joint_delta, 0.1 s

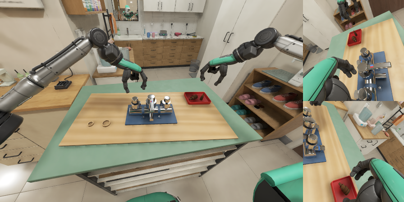R joints 124 81 -109 94 109 -64 -24, 508 -395 1077, 1 0 -100, 83 56 1, 50, tips 15 14 124, 24 79 125, 6 79 125, -10 41 66, -22 39 60. L joints 83 23 -61 83 90 -80 -13, 515 -25 1068, -11 0 -99, -32 95 3, 59, tips 15 -10 124, 24 -84 126, 6 -84 126, -10 -40 65, -22 -39 58. Torso joints 272. Base. Head -11 36. Camera 128 -17 1333, 73 -16 -67, -19 -98 2

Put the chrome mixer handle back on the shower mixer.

R501500501500500499500501t500499500i501500500m500500500r500500500l500500500 L497610504602474517599501t500500500i500500500m500500500r500499501l500500500
